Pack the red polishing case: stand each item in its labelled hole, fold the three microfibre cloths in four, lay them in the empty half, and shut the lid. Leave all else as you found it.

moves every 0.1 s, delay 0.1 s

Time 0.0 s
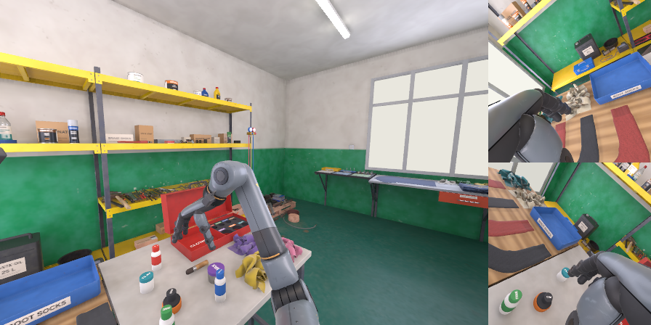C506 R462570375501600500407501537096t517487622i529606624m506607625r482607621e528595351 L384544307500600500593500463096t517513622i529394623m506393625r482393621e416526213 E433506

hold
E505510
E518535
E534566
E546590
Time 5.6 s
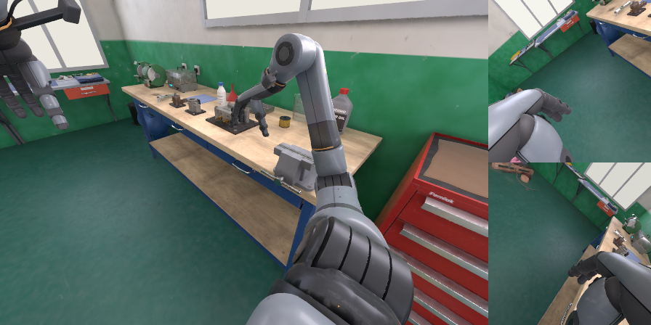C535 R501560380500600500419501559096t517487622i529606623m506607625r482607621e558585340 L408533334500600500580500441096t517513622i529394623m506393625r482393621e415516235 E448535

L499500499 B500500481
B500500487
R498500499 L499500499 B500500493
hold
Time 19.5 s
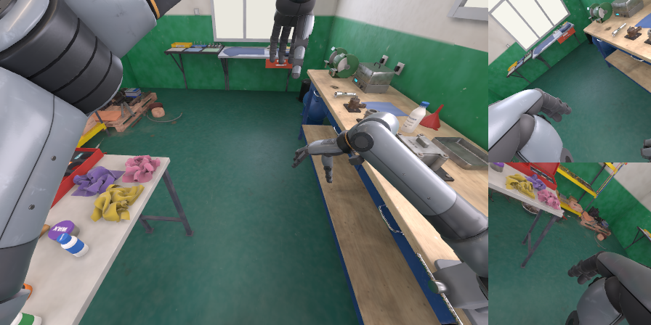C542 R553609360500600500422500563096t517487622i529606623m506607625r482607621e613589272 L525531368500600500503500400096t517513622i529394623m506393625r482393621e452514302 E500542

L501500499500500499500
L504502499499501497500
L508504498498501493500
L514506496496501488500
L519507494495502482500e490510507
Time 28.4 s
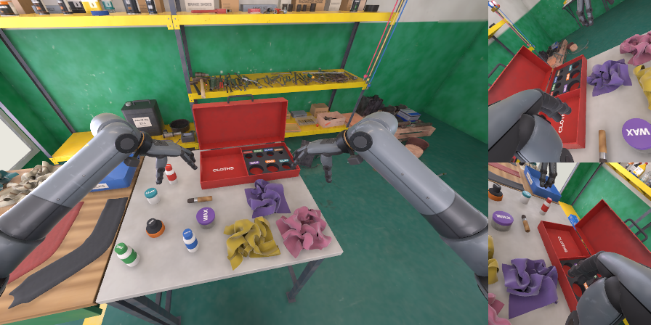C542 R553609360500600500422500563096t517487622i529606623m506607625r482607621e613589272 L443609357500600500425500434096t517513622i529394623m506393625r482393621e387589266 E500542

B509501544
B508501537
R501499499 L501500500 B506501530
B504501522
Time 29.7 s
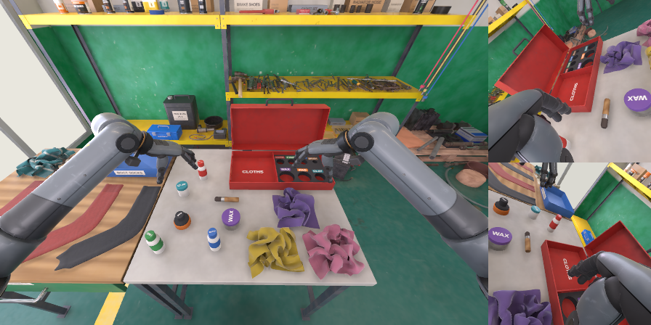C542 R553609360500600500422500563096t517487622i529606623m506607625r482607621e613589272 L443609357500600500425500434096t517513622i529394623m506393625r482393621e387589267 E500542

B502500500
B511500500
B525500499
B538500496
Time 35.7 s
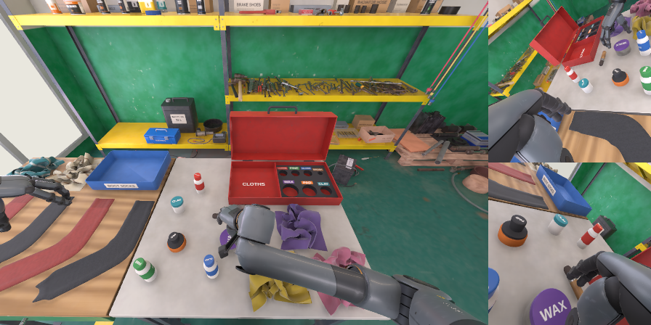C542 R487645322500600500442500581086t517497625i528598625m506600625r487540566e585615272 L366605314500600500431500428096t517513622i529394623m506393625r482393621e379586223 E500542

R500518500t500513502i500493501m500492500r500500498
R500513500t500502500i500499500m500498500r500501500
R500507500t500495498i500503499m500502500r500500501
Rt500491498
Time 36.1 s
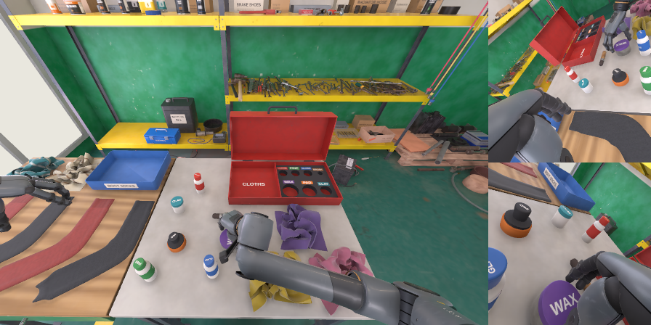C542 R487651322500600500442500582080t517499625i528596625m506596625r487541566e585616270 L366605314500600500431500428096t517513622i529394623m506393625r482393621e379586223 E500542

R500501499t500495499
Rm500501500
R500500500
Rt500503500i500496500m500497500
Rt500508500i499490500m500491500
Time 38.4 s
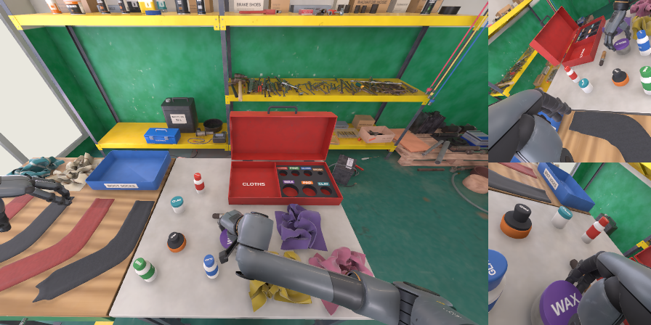C542 R487647322500600500442500582060t517507624i527585625m506583624r487541557e585616271 L366605314500600500431500428096t517513622i529394623m506393625r482393621e379586223 E500542

R500460500501500500500
R503458502e499491516
R513465511
R524476520
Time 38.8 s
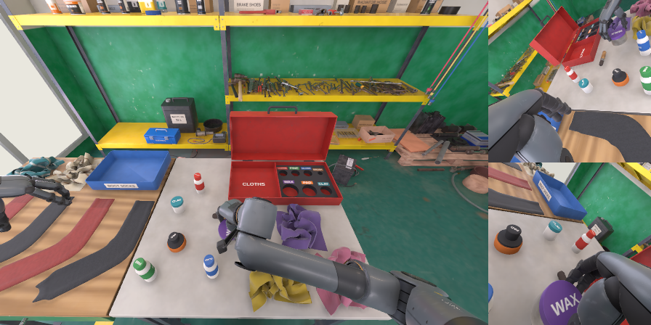C542 R488632323500600501442499581060t517507624i527585625m506583624r486543556e585612277 L366605314500600500431500428096t517513622i529394623m506393625r482393621e380586223 E500542

R530487526
R533495529
R534499530
R534500529
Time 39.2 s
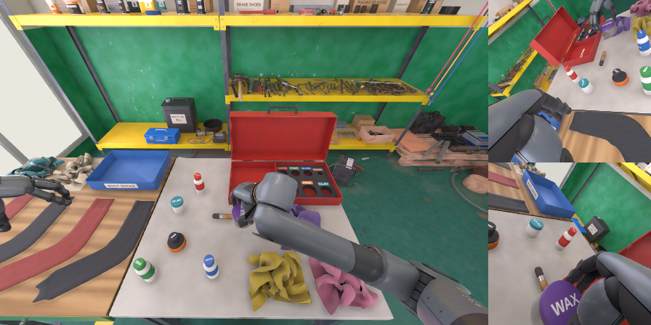C542 R501627335500600500442500581060t517507624i527585625m506583624r486543556e593607277 L366605314500600500431500428096t517513622i529394623m506393625r482393621e379586223 E500542

R534499529
R534499529
R534499529
R534499529
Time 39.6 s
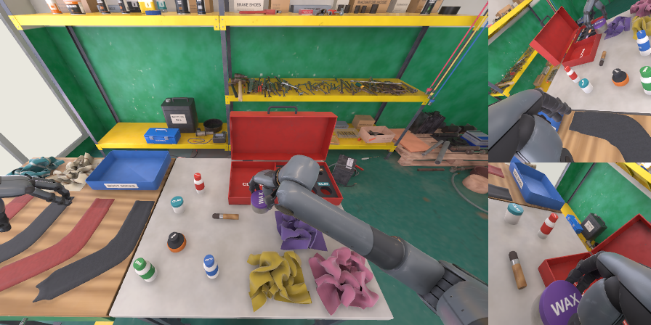C542 R518627351500600500442500581060t517507624i527585625m506583624r486543556e600603276 L366605314500600500431500428096t517513622i529394623m506393625r482393621e379586223 E500542

R534498529
R533498529
R533499529
R534499529
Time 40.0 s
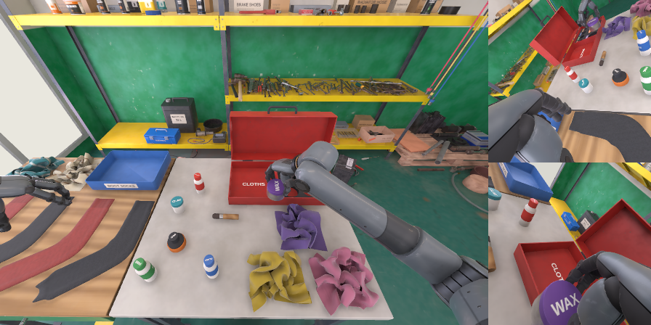C542 R531627362500600500442500581060t517507624i527585625m506583624r486543556e603598277 L366605314500600500431500428096t517513622i529394623m506393625r482393621e379586223 E500542

R534500529
R532503528
R525511522501501500500
R517520514
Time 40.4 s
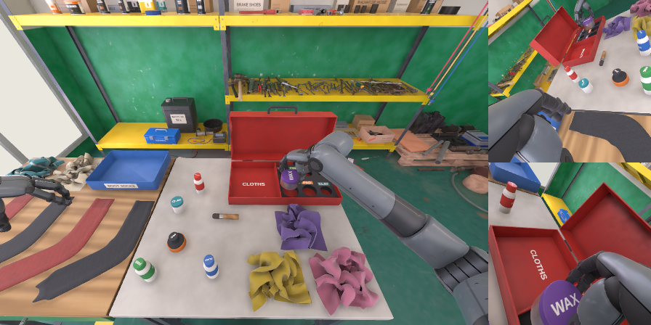C542 R545629376500600500442500582060t517507624i527585625m506583624r486543556e604595280 L366605314500600500431500428096t517513622i529394623m506393625r482393621e379586223 E500542

R508519506
R502512502
R500505500
R500501499500500500500
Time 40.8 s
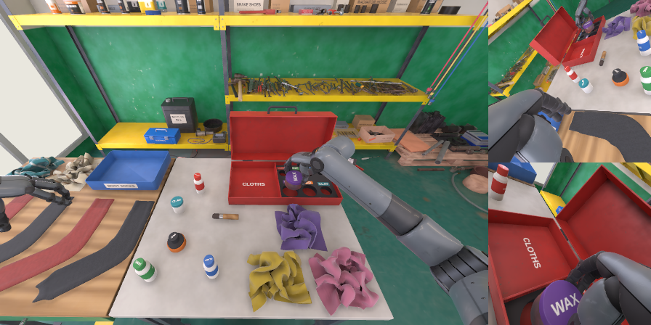C542 R548636378500600501442499582060t517507624i527585625m506583624r486543556e603596280 L366605314500600500431500428096t517513622i529394623m506393625r482393621e379586223 E500542

hold
hold
R500501500
R500504500
R500508500
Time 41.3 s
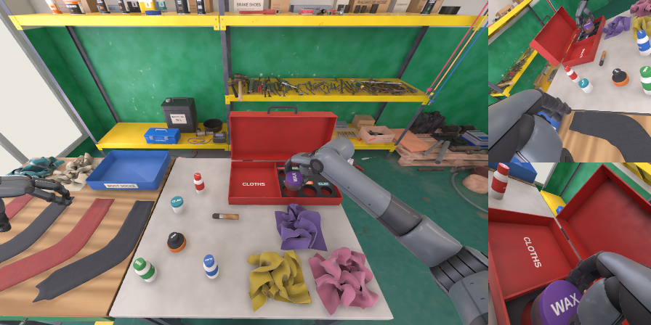C542 R548636378500600501442499582060t517507624i527585625m506583624r486543556e603597279 L366605314500600500431500428096t517513622i529394623m506393625r482393621e379586223 E500542

R500512499
R499513499
R499513500
R500509500499500500500
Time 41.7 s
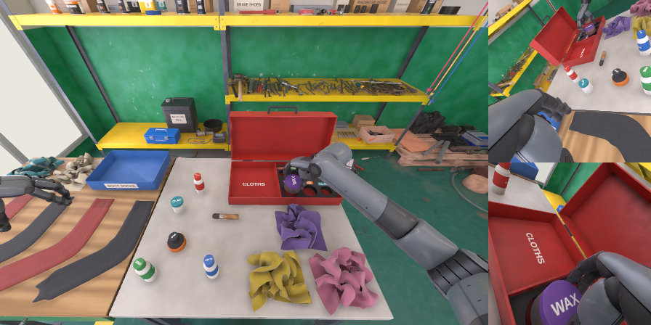C542 R547643378500600501442500582060t517507624i527585625m506583624r486543556e601598279 L366605314500600500431500428096t517513622i529394623m506393625r482393621e379586223 E500542

R500505500
hold
R500500500
hold
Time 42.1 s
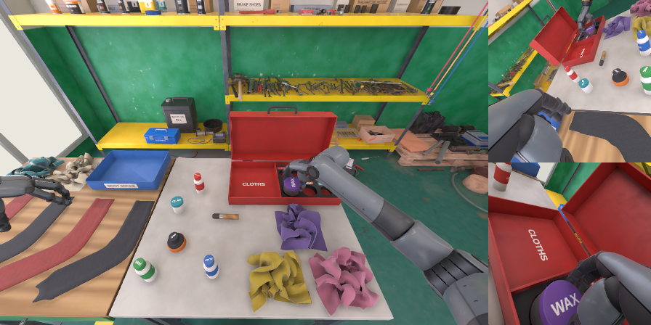C542 R547644378500600500442500582060t517507624i527585625m506583624r486543556e601599279 L366605314500600500431500428096t517513622i529394623m506393625r482393621e379586223 E500542

hold
R500500499
R500501499
R500503500
R499504500
R499503500
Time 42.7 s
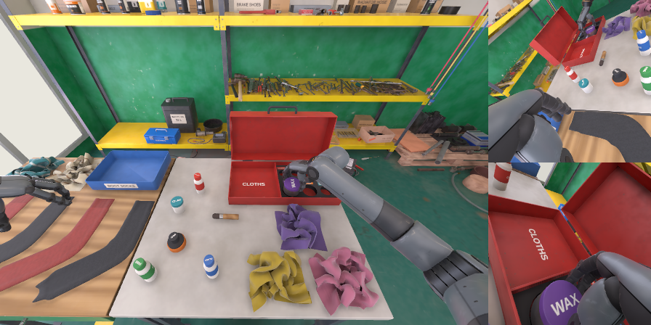C542 R547645378500600500442500582060t517507624i527585625m506583624r486543556e601599279 L366605314500600500431500428096t517513622i529394623m506393625r482393621e379586223 E500542

R500502500
hold
R500500499
hold
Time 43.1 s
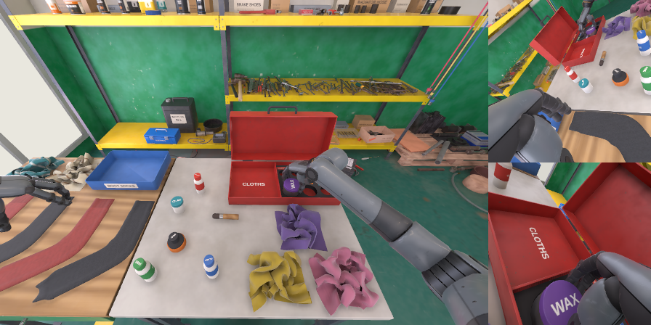C542 R547646378500600500442500582060t517507624i527585625m506583624r486543556e601599279 L366605314500600500431500428096t517513622i529394623m506393625r482393621e379586223 E500542

hold
R500500500
R500502500
R500504499
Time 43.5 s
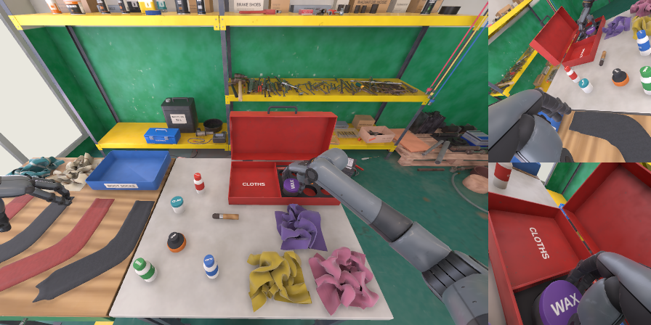C542 R547647378500600500442500582060t517507624i527585625m506583624r486543556e600600279 L366605314500600500431500428096t517513622i529394623m506393625r482393621e379586223 E500542

R500506499
R500507499
R500507499
R500505499
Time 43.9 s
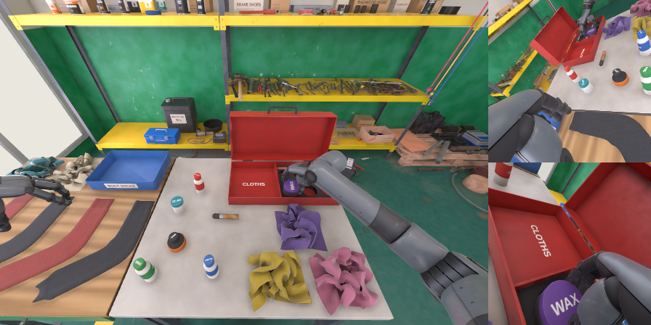C542 R547649378500600500442500582060t517508624i527585625m506583624r486543556e600601278 L366605314500600500431500428096t517513622i529394623m506393625r482393621e379586222 E500542

R500503500 L500499499
hold
hold
hold
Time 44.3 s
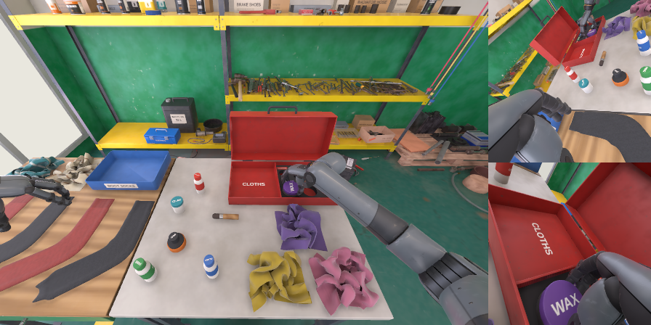C542 R547651378500600500442500582060t517508624i527585625m506583624r486543556e599601278 L366605314500600500431500428096t517513622i529394623m506393625r482393621e379586222 E500542

R501500499
R501501499
hold
R500501499
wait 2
Rt500510500i500494500m500497500
Rt500499500i500499500m500499500
Ri500501500m500501500
Rt500499500i500501500m500501500
Rt500498500i500502500m500502500
R500501500t500497500i500502500m500502500
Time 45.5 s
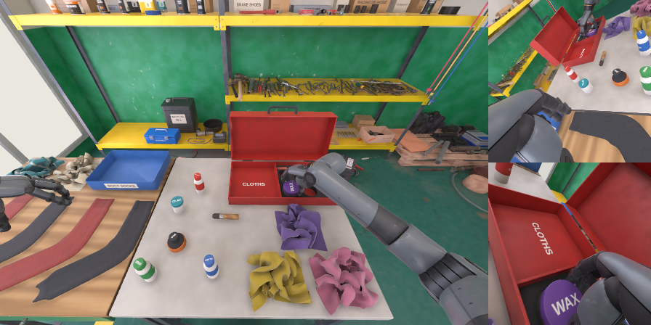C542 R547651378500600500443500582064t517506624i527588625m506585624r486543556e600601278 L366605314500600500431500428096t517513622i529394623m506393625r482393621e379586223 E500542

Rt500496500i500504500m500507500r500498504
Rt500498500m500507500r500497506
Ri500501500m500504500r500498507
Rr500499506
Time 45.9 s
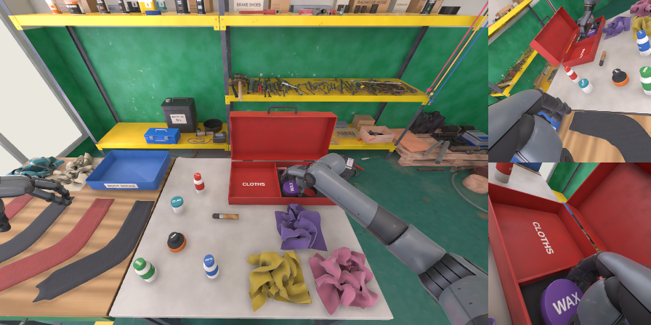C542 R547651378500600499442500582073t517502624i528592625m506592624r487540561e599601278 L366605314500600500431500428096t517513622i529394623m506393625r482393621e379586223 E500542

Rm500499500r500500504
Rr500500503
hold
hold
R500495500
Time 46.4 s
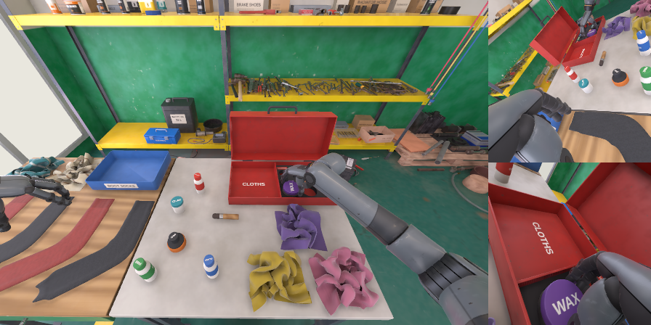C542 R547651378500600500442500582072t517502624i528591625m506591624r487540566e599601278 L366605314500600500431500428096t517513622i529394623m506393625r482393621e379586223 E500542

R500488500
R500477500
R500467499500499500500
R499459499
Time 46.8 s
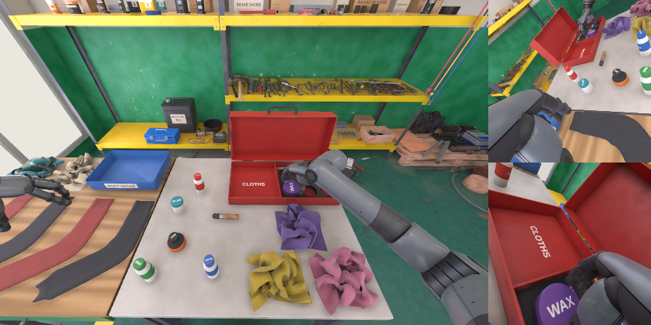C542 R547644378500600500442500582072t517502624i528591625m506591624r487540567e601598279 L366605314500600500431500428096t517513622i529394623m506393625r482393621e379586223 E500542

R496455499
R485462493500499500500
R473472487500498500500
R464484482500498500500
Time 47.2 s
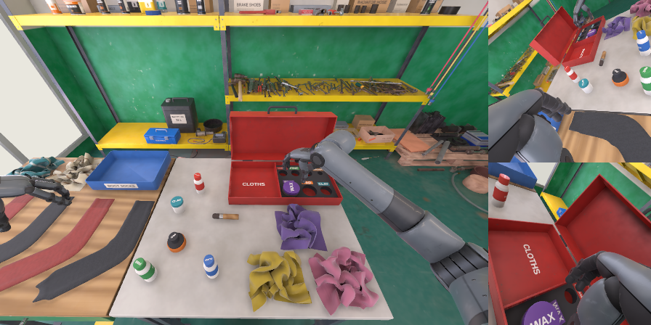C542 R543627376500600500441500581072t517502624i528591625m506591624r487540567e603594281 L366605314500600500431500428096t517513622i529394623m506393625r482393621e379586223 E500542

R458493480500497500500
R457498479500497500500
R457498479500497500500
R457498480500497500500
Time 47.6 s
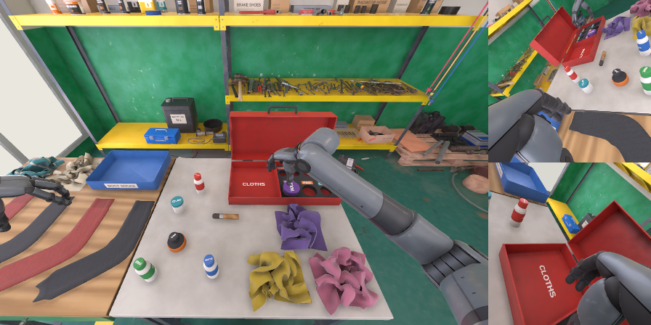C542 R525623366500600500438500578072t517502624i528591625m506591624r487540567e598598283 L366605314500600500431500428096t517513622i529394623m506393625r482393621e379586223 E500542

R457498480500497501500
R457498479499497501500
R457498479499497500500
R457497479500498500500
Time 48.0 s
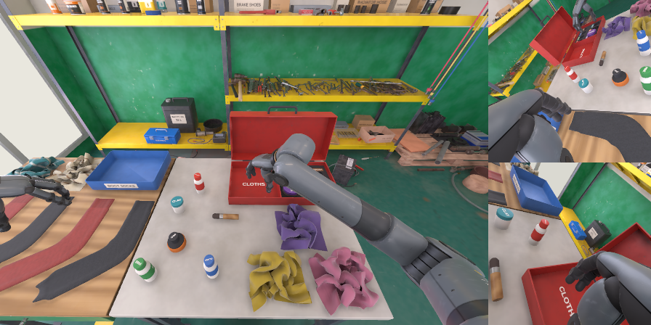C542 R504622356500600500434500575072t517502624i528591625m506591624r487540567e590601287 L366605314500600500431500428096t517513622i529394623m506393625r482393621e379586223 E500542

R457498479500498500500e479503511
R456498479500497500500
R457498479500497500500
R457497479500497500500
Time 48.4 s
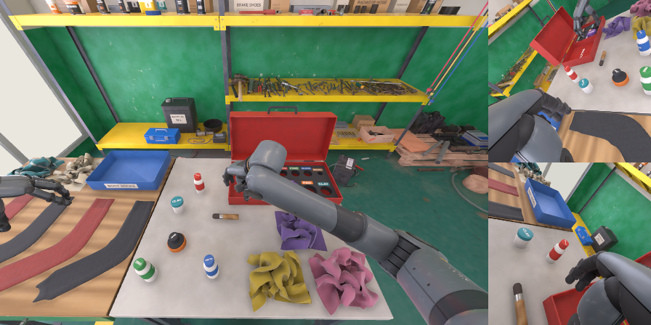C542 R485621346500600500431500573072t517502624i528591625m506591624r487540567e579602292 L366605314500600500431500428096t517513622i529394623m506393625r482393621e379586223 E500542

R457497479500497500500
R457498479500497501500
R458500479500497501500
R459506479
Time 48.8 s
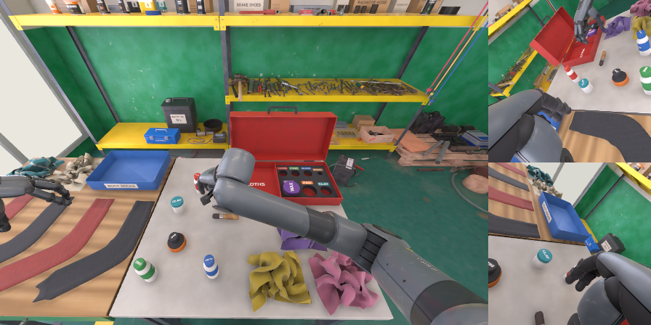C542 R468620337500600500428500570072t517502624i528591625m506591624r487540567e566603295 L366605314500600500431500428096t517513622i529394623m506393625r482393621e380586223 E500542

R460511478500499500500
R462516478e476497505
R464520479e480493507
R468521482e480498502
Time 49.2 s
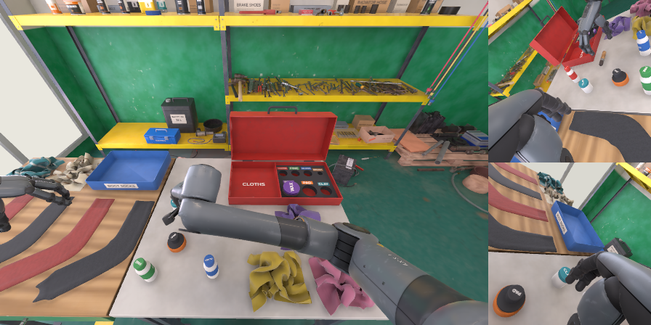C542 R449627326501600500428501569072t517502624i528591625m506591624r487540567e554602297 L366605314500600500431500428096t517513622i529394623m506393625r482393621e380586223 E500542

R473518484e481503497
R481512488
R489507493
R496503497
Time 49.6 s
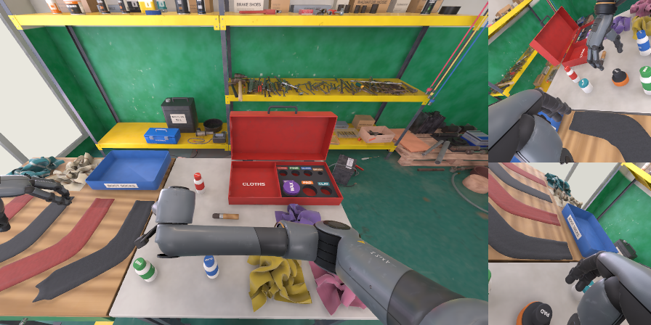C542 R441633320501600500428500569072t517502624i528591625m506591624r487540567e547603296 L366605314500600500431500428096t517513622i529394623m506393625r482393621e380586223 E500542

hold
hold
R500500500
R500501500t500502500i500497500m500497500
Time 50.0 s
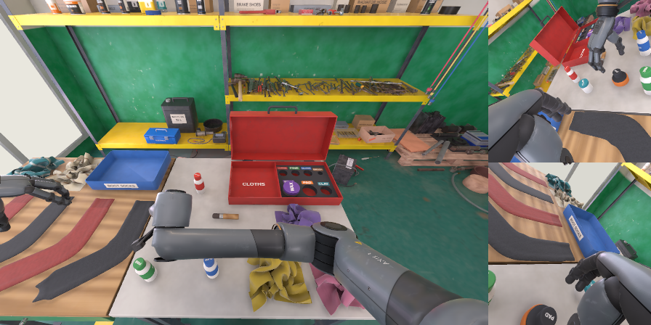C542 R440633320500600500428500569072t517502624i528591625m506591624r487540567e547603296 L366604314500600500431500428096t517513622i529394623m506393625r482393621e379586223 E500542

R500503500t500508500i499491500m500491500
R501506500t500501500i500499500m500499500
R501510500t500506500i500497500m500498500r500500499
R501515500t500501500i500497500m500498500r500500501
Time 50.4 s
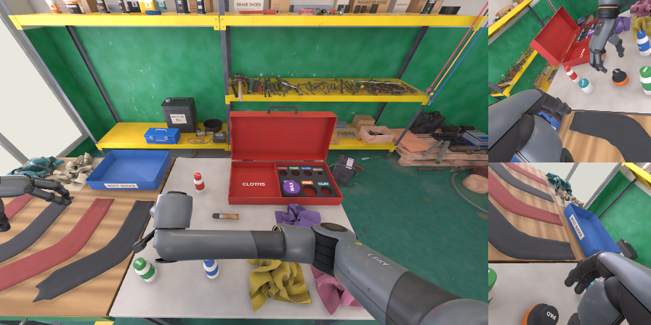C542 R440637320500600500427500569062t517508624i527586625m506587624r487540566e547604295 L366605314500600500431500428096t517513622i529394623m506393625r482393621e379586223 E500542

R500520499t500504500i500495500m500495500r500500501
R501522500t500504500i500495500m500495500
R501521500m500496500
R501518500t500499500i500499500m500500501r500500499
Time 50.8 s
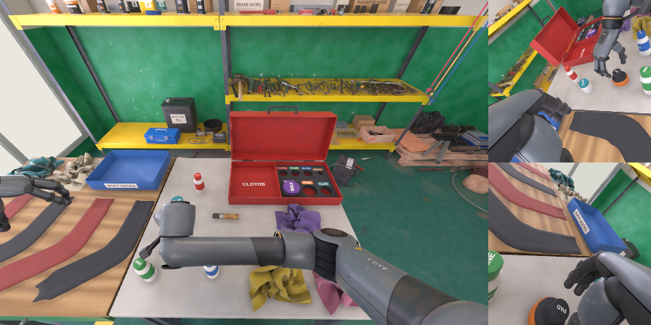C542 R440645320500600500427500569053t517511624i527581625m506581624r487540567e548606293 L366605314500600500431500428096t517513622i529394623m506393625r482393621e379586223 E500542

R501513499t500506500i500496500m500497500r500500498
R500507500t500501500i500499500m500499500r500500499
R500503500t500504500i500498500m500497499
Rt500499500i500502500m500501500r500500501
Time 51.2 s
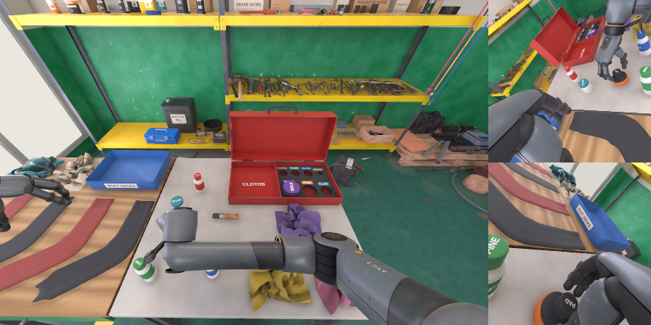C542 R440649320500600500428500569048t517514624i526578625m506580624r487540566e548607292 L366605314500600500431500428096t517513622i529394623m506393625r482393621e379586223 E500542

Rm500501500
Rt500499500m500501500
Rt500503500i500497500m500497500
Rt500509500i499491500m500491500
Rt500512500i499488500m500488500
Rt500512500i499488500m500488500
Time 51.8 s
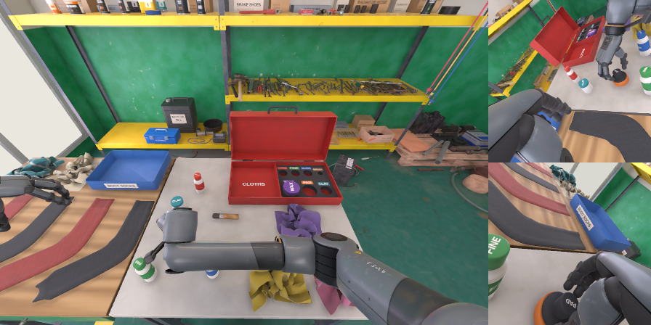C542 R440649320500600500427500569039t517519624i526574625m506574625r487540567e548607292 L366605314500600500431500428096t517513622i529394623m506393625r482393621e379586223 E500542

Rt500505500i500498500m500496500
Rt500504498i500498499m500498499r500500499
Rt501510497i500495498m500497498r500500497
Rt501514496i499491498m500494498
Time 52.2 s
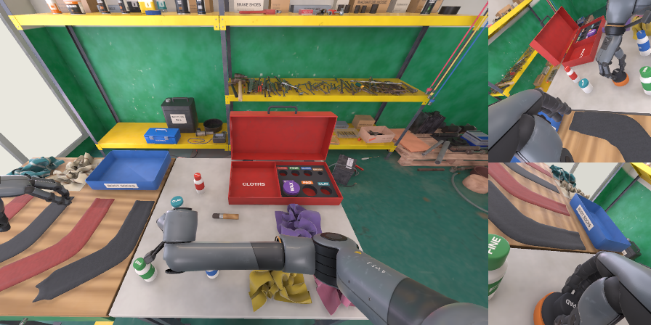C542 R440649320500600500428500569025t517526623i525568624m506567624r487540566e548607292 L366605314500600500431500428096t517513622i529394623m506393625r482393621e379586223 E500542

Rm500494498r500500497
Rt502514496i499491498m500493498r500500497
Rt502515496i499491498r500500497
Rr500500497
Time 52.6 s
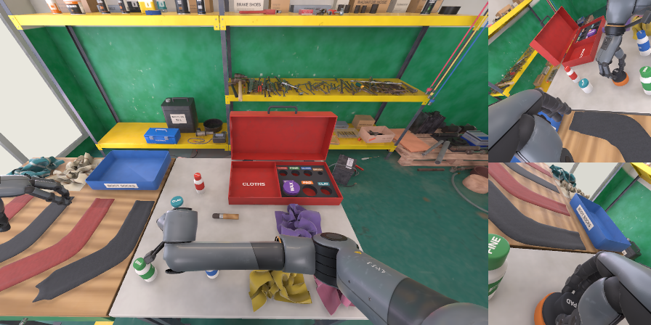C542 R440649320500600500428500569022t516527623i525567624m506566624r487540562e548607292 L366605314500600500431500428096t517513622i529394623m506393625r482393621e379586223 E500542

Rr500500497
hold
Rr500501498
R500499500
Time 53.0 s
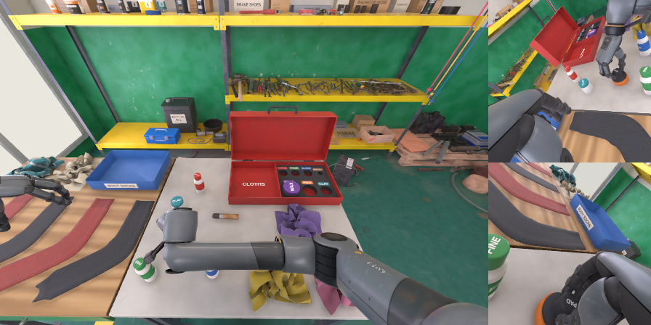C542 R440649320500600500428500569022t516527623i525567625m506566624r487541559e548607292 L366605314500600500431500428096t517513622i529394623m506393625r482393621e379586223 E500542

R500494500
R500487500r500501499
R501476500
R501466500e500490509
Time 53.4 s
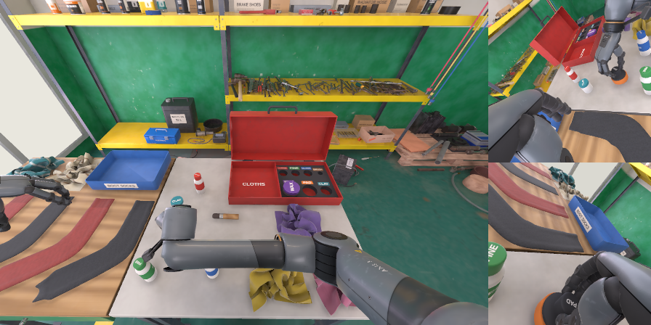C542 R440641320500600500428500569022t516527623i525567625m506566624r487542557e548606293 L366605314500600500431500428096t517513622i529394623m506393625r482393621e379586223 E500542

R501457500e498487511
R503453501500501500500e497486511
R513458506t503516496i499490498m500493498r500501499
R525468513500502500500i499490497e518488511
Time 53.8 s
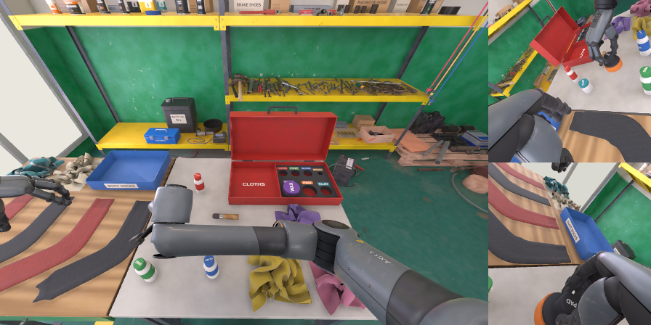C542 R443625321500600500428500570022t516527623i525567625m506566624r486542557e549601298 L366605314500600500431500428096t517513622i529394623m506393625r482393621e380586223 E500542

R536482520500503500500e530491509
R543493523500503500500
R545499524500503500500
R545500524500503500500
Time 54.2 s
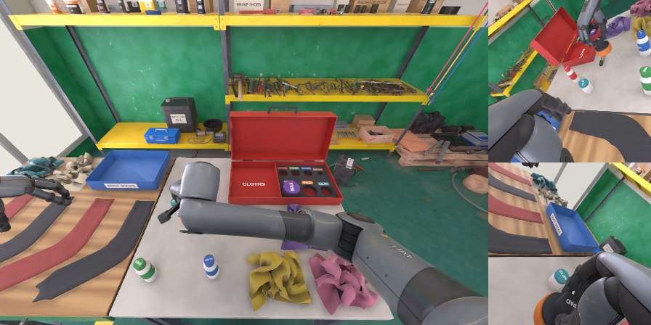C542 R463620332499600500432499573022t517527623i525567624m506565624r486543556e563599299 L366605314500600500431500428096t517513622i529394623m506393625r482393621e379586222 E500542

R545500524500504499500
R545500523500504499500
R544500524500503500500
R545500524500503500500
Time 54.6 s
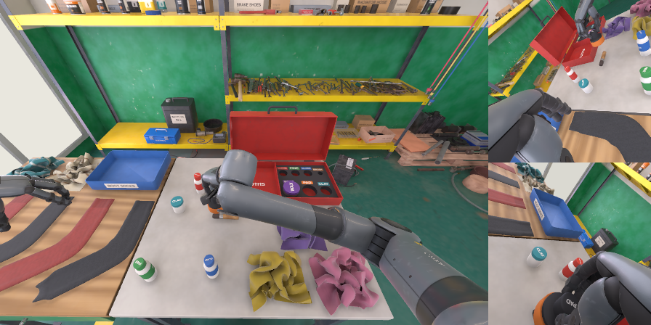C542 R480620342499600500435499576022t517527623i525567624m506565624r486543556e578599295 L366605314500600500431500428096t517513622i529394623m506393625r482393621e379586223 E500542

R545500524500504500500
R545500524500504499500e528491491
R545500523500503499500
R546500522500503500500
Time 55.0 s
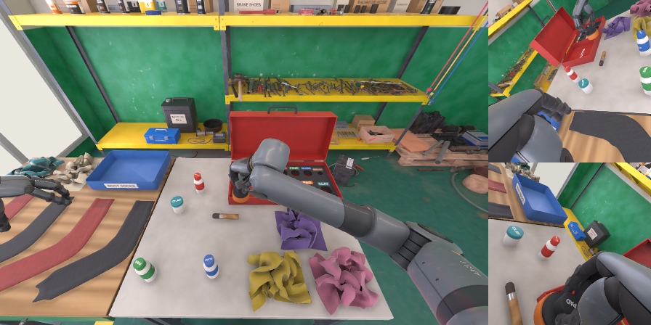C542 R499620353500600501439499579022t517527623i525567624m506565624r486543556e591596291 L366605314500600500431500428096t517513622i529394623m506393625r482393621e379586223 E500542

R547501519500504500500
R548501517500504500500
R548501515500504500500
R548501514500504500500
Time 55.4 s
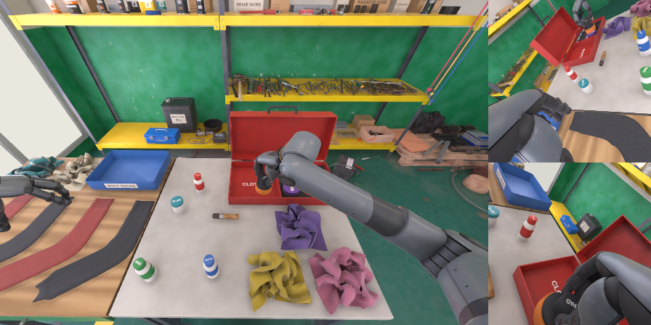C542 R520620362499600500444499583022t517527623i525567624m506565624r486543556e602593284 L366605314500600500431500428096t517513622i529394623m506393625r482393621e379586223 E500542

R548502514500504499500
R548502515500504499500
R548501514500504500500
R549501514500504500500
